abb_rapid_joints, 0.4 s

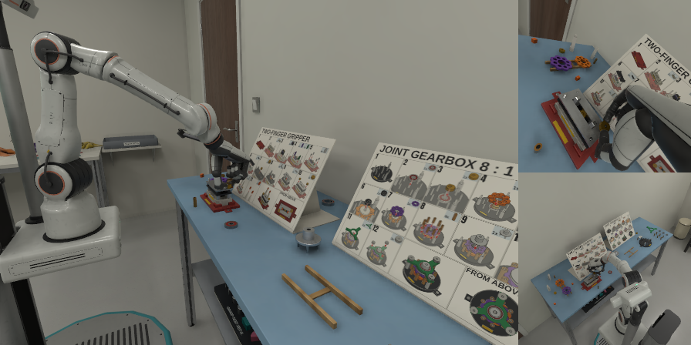R joints 25 2 119 31 49 -92, 555 -104 69, -1 1 -100, 91 42 0, 6, tips 22 48 154, 26 86 156, 9 64 89, -15 61 79, -31 59 72. Torso joints 417. Base. Camera 232 -1001 387, 43 86 -26, 89 -45 -1
MoveAbsJ [25.5,2.2,119.1,31.0,49.3,-91.7], vmax, fine, tool0;
g_MoveTo 6.0;
Set_thumb [22.5,47.6,153.5];
Set_index [26.2,86.2,155.6];
Set_middle [9.1,63.7,89.1];
Set_ring [-14.5,60.8,79.5];
Set_little [-31.1,59.0,72.5];
Set_torso [417.5];
Set_base [0.0,0.0,0.0];

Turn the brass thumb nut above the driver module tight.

MoveAbsJ [24.9,1.0,120.4,31.3,46.4,-87.6], vmax, fine, tool0;
g_MoveTo 0.0;
Set_thumb [29.6,63.9,146.4];
Set_index [27.7,70.2,148.4];
Set_middle [9.1,62.8,89.6];
Set_ring [-14.9,61.2,78.7];
Set_little [-30.4,58.9,72.6];
Set_base [0.1,0.0,0.0];
